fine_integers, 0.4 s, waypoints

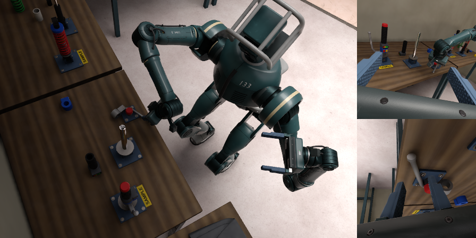R 437 -146 65, 15 -53 -84, 96 27 0, 38. L 289 302 303, 67 -74 -7, -74 -67 0, 110. Base. Camera 830 344 1227, -37 -30 -88, -76 64 10
43738,-14571,6489,15981,21004,-4772,3846,28888,30157,30281,17976,-7904,16730,11000,0,0,0

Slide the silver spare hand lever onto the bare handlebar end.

43965,-15371,4390,15726,21151,-4679,3846,28889,30133,30300,17976,-7909,16730,11000,-9,-14,-1
